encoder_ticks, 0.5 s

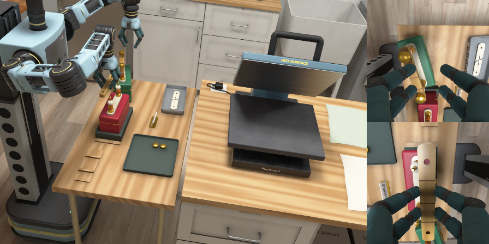R joints 110 31 -88 120 -69 92 90, 337 -49 228, 0 0 -100, -100 1 0, 16, tips 18 -17 130, 19 15 130, -19 16 130, -19 -17 130. L joints 114 72 -88 124 -69 106 55, 360 267 261, 0 0 -100, 100 -1 0, 35, tips 18 26 131, 19 -25 131, -19 -25 131, -19 25 131. Torso joints 652. Base. Camera 736 -1334 1090, -4 79 -61, 99 12 9
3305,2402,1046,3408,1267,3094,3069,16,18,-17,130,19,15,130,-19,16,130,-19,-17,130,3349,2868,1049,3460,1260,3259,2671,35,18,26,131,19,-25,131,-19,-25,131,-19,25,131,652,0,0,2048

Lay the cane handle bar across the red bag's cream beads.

3287,2362,1028,3345,1239,3086,3042,1,18,-6,126,19,-3,122,-19,-1,124,-19,1,124,3349,2868,1049,3460,1260,3259,2671,35,18,25,131,19,-25,131,-19,-25,131,-19,25,131,652,0,0,2048
